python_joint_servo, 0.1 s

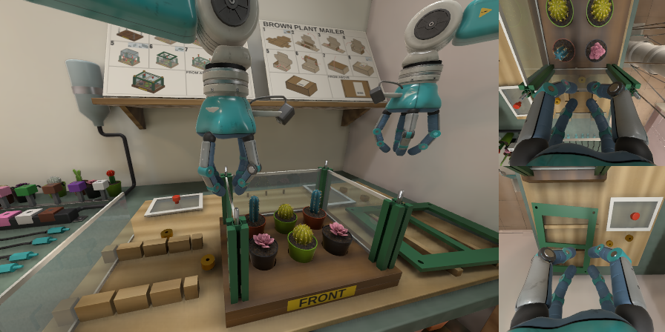R joints 75 85 -68 101 -80 89 -100, 442 -423 1040, 0 0 -100, 68 -73 0, 29, tips 0 -21 123, 21 0 123, 0 21 123, -21 0 123. L joints 100 18 -82 83 -79 83 -53, 409 -45 1006, -1 1 -100, -73 -69 0, 24, tips 0 19 123, 18 0 122, 0 -18 122, -19 0 123. Torso joints 470. Base. Camera 167 -22 1109, 93 -22 -29, -23 -97 0
right.servo_j([1.301, 1.489, -1.183, 1.767, -1.402, 1.550, -1.749])
right.gripper.move(0.029)
right.move_thumb(0.000, -0.021, 0.123)
right.move_index(0.021, 0.000, 0.123)
right.move_middle(0.000, 0.021, 0.123)
right.move_ring(-0.021, 0.000, 0.123)
left.servo_j([1.746, 0.311, -1.425, 1.445, -1.386, 1.450, -0.922])
left.gripper.move(0.024)
left.move_thumb(0.000, 0.019, 0.123)
left.move_index(0.018, 0.000, 0.122)
left.move_middle(0.000, -0.018, 0.122)
left.move_ring(-0.019, 0.000, 0.123)
torso.move(0.470)
base.move(0.000, 0.000, 0.000)

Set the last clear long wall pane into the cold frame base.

right.servo_j([1.302, 1.489, -1.183, 1.767, -1.402, 1.550, -1.748])
right.move_middle(0.000, 0.022, 0.123)
left.servo_j([1.755, 0.390, -1.429, 1.560, -1.420, 1.434, -0.868])
left.gripper.move(0.030)
left.move_thumb(0.000, 0.021, 0.123)
left.move_index(0.021, 0.000, 0.123)
left.move_middle(0.000, -0.021, 0.123)
left.move_ring(-0.022, 0.000, 0.123)
